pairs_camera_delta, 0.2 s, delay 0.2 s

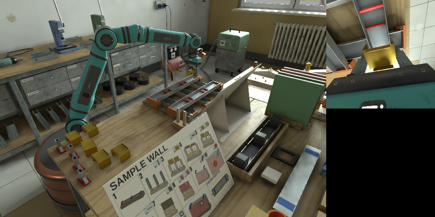R 205 -250 1433, 4 84 54, -71 -35 60, 66. Base. Camera 664, -4 -84 -53

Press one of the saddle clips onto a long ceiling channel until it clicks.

position x=+1 y=+28 z=+17 grip=-10
